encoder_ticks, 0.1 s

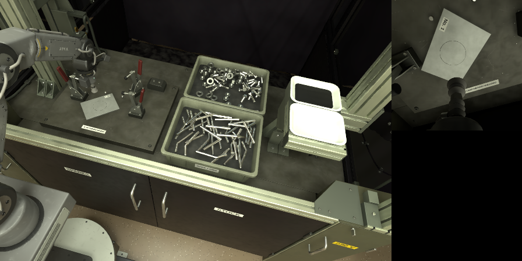R joints 5 33 6 94 -4 54 10, 572 -11 810, -1 -1 -100, -14 -99 1, 40. Torso joints 340. Base. Camera -28 -513 1553, 58 8 -81, 23 -97 7
2110,2427,2114,3112,1999,2661,2160,40,340,0,0,2048

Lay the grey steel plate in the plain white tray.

2098,2484,2109,3114,1993,2598,2172,40,340,0,0,2048
